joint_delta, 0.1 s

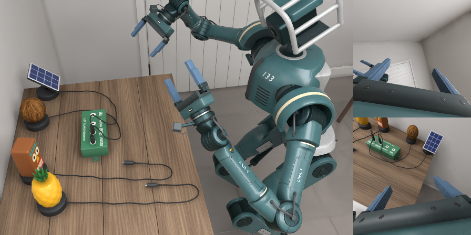R joints 63 53 -23 117 -114 97 0, 508 -275 1047, 71 18 -68, 53 -78 34, 110. L joints 39 52 -17 124 -19 12 4, 437 153 1204, 37 -72 58, -44 42 80, 110. Torso joints 267. Base. Camera 573 1009 1847, -11 -72 -68, -99 15 -1

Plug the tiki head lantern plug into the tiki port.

R501500500499501501500500 L553491427472359601544500 T499 B500500500
